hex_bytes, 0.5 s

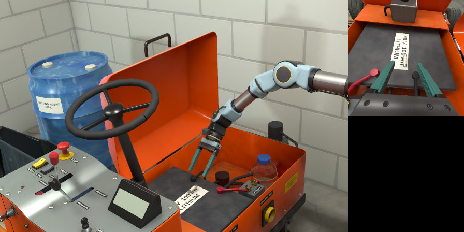R 7 992 1454, -50 68 -54, -74 0 68, 63. Camera 1060, -4 45 89, 100 9 0

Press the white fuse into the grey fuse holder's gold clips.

7C57E7AAA8508107A6980
